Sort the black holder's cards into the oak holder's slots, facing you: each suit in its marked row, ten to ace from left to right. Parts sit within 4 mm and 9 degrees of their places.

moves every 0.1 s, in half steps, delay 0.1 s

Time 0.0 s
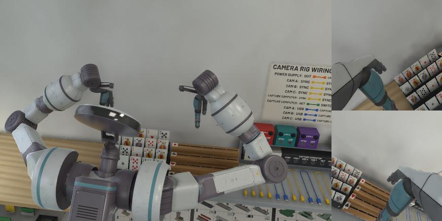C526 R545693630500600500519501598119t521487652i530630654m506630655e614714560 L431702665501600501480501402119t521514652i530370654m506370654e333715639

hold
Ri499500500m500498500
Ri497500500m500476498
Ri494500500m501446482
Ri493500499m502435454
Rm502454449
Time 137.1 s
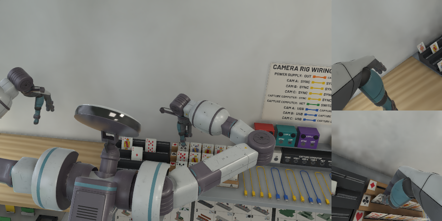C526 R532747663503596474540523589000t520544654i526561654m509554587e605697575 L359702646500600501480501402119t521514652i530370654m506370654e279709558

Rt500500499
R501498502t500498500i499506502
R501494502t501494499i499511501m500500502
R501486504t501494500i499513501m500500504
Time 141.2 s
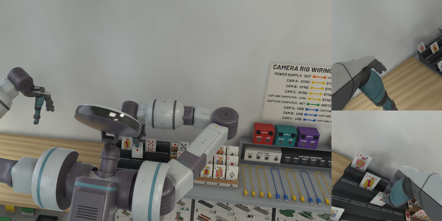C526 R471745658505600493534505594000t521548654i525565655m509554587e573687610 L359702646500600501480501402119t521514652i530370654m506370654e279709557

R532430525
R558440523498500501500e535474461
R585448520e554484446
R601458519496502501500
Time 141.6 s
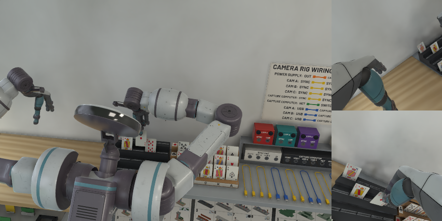C526 R478730663505600493534505594000t521548654i525565655m509554587e576681605 L359702646501600501480501402119t521514652i530370654m506370654e279709557

R609470516
R611476516496500499500
R612484513496500499500
R613486510496500499500
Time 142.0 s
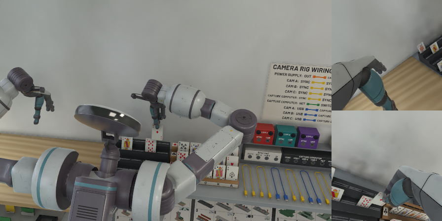C526 R500723667505599490534508594000t521548654i525565655m509554587e589683592 L359702646501600501480501402119t521514652i530370654m506370654e279709557

R615490510496500501500e552516434
R615492510496502501500e548516435
R614496508496502499500e540516442
R613500509496500499500e537520446
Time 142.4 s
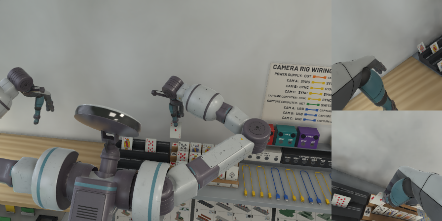C526 R524721669504599487535511593000t521548654i525565655m509554587e600687579 L359702646501600501480501402119t521514652i530370654m506370654e279709557

R614502508496500499500e533518447
R616504505496500499500
R615506504496502501500
R613508504496502501500
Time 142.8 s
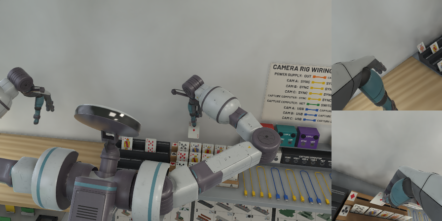C526 R548721671504598483535515593000t521548654i525565655m509554587e608691568 L359702646501600501480501402119t521514652i530370654m506370654e279709557

R613510504
R613514504497500499500e519516458
R611518503497500499500e516512461
R606518500e515514463
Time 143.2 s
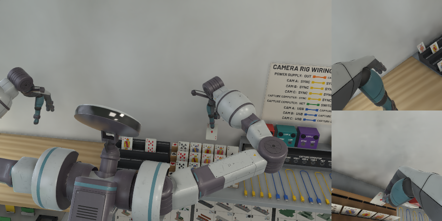C526 R572723671503598480535517592000t521548654i525565655m509554587e612696558 L359702646501600501480501402119t521514652i530370654m506370654e279709557

R594524496e514516466
R579526497
R559528495
R542526494
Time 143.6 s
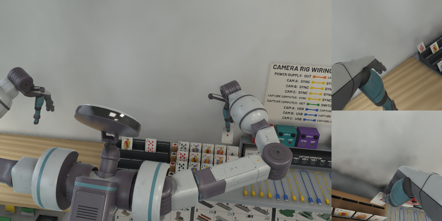C526 R592728671503598480535518592000t521548654i525565655m509554587e615699551 L359702646501600501480501402119t521514652i530370654m506370654e279709557

R523522492
R509516495
R501508497
R500504500
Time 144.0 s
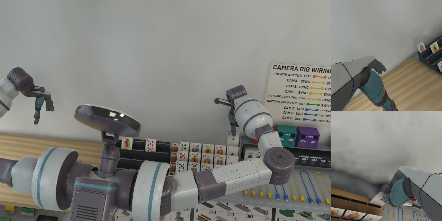C526 R598733670503598480535518592000t521548654i525565655m509554587e617701548 L359702646501600501480501402119t521514652i530370654m506370654e279709557

hold
R500500500498500501500
hold
hold
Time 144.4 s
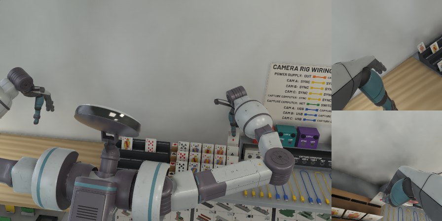C526 R598733670503598480535518592000t521548654i525565655m509554587e617701548 L359702646500600501480501402119t521514652i530370654m506370654e279709557

R499502498501498502500
R499506496
R501510496501498502500
R501514496
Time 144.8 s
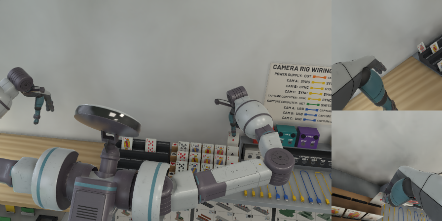C526 R597733670502598480534518592000t521548654i525565655m509554587e617702548 L359702646501600501480501402119t521514652i530370654m506370654e279709557

R500518494
R498522494
R498520494
R498518494
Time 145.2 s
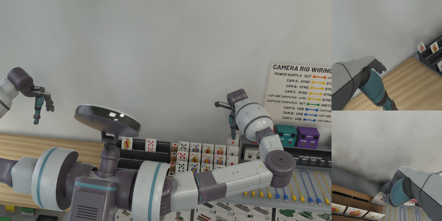C526 R597737668502598480534518592000t521548654i525565655m509554587e617703546 L359702646501600501480501402119t521514652i530370654m506370654e279709557

R499510496
hold
R502500499
hold
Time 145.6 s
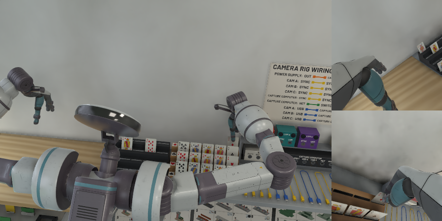C526 R597739668502598480534518592000t521548654i525565655m509554587e618704545 L359702646500600501480501402119t521514652i530370654m506370654e279709557

hold
hold
R500502500t501502499i500499499
Rt499500500i500501500
Rt500499500
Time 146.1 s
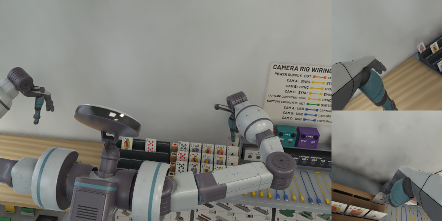C526 R597740668502598480534518592000t521547654i525564655m509554587e618704545 L359702646500600501480501402119t521514652i530370654m506370654e279709557

hold
Rt501500500i500503501
Ri499504501
R500498500t501496499i499510501
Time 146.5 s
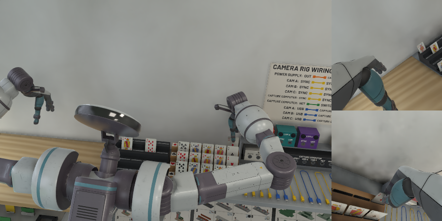C526 R597740668502598480534518592000t521546654i526565655m509554587e618704545 L359702646500600501480501402119t521514652i530370654m506370654e279709557

R501496502t500493499i498515501m500500503
R499486504i498514501m500500504
R498474507t500498500m500500505
R487460513t500501500i500499498
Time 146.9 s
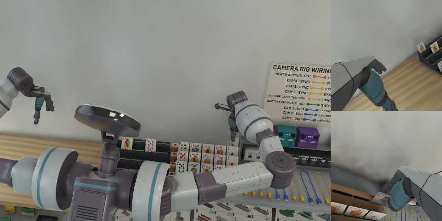C526 R597738668502598480534518592006t521540653i523578656m509554590e618704545 L359702646500600501480501402119t521514652i530370654m506370654e279709557

R472450518
R445450518i500497499e486472539
R419458517i500499500e484468539
R399468515502500499500
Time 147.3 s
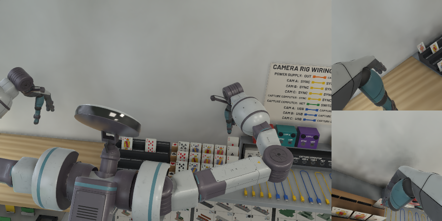C526 R589728671502598480534518592003t521541653i524576655m509554592e616700551 L359702646500600501480501402119t521514652i530370654m506370654e279709558

R390478512504500499500
R387486508
R386492507502500499500
R386496507502500499500e475480551
